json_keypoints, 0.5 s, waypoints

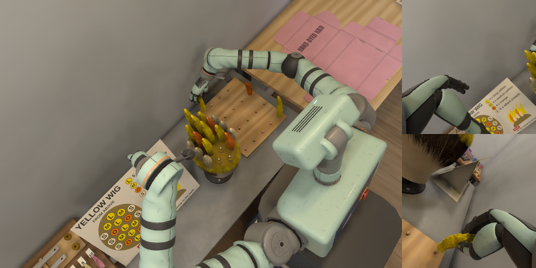R 626 -113 138, 2 6 -100, 28 96 6, 13, tips 13 28 103, 20 53 105, 5 54 104. L 420 275 540, 0 0 -100, -100 0 0, 81, tips 13 10 103, 18 -89 104, 3 -90 105. Base. Camera 93 340 1302, 34 -26 -91, -78 -61 -12
{"right": {"points": [623.5, -120.3, 258.2, 621.0, -129.2, 137.4, 630.1, -97.8, 139.3], "thumb": [13.3, 28.1, 103.4], "index": [19.5, 52.6, 104.8], "middle": [5.3, 54.3, 104.4]}, "left": {"points": [419.8, 275.1, 659.8, 369.4, 274.9, 539.8, 470.0, 275.0, 539.7], "thumb": [12.7, 10.3, 103.3], "index": [17.8, -89.0, 104.3], "middle": [3.4, -89.5, 105.2]}, "base": [0.0, 0.0, 0.000]}

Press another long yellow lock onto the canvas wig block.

{"right": {"points": [537.5, -95.1, 421.0, 533.3, -98.1, 300.6, 536.4, -77.8, 301.8], "thumb": [14.5, 47.4, 96.2], "index": [18.0, 42.4, 101.5], "middle": [5.0, 44.0, 100.3]}, "left": {"points": [419.7, 275.0, 659.8, 369.2, 274.8, 539.9, 469.8, 274.9, 539.7]}}
